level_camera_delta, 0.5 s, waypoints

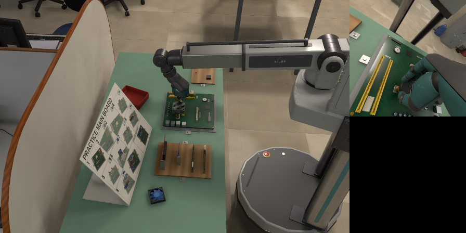R 22 1159 1303, -11 99 5, 93 12 -35, 20, tips 15 28 122, 23 62 123, 6 64 122, -9 31 78, -18 32 70. Base. Camera 1228, 0 71 71, 100 0 0

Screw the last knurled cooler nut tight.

R501500500500540500483t502520493i499490498m499490497r500498494l502498492 B500500500
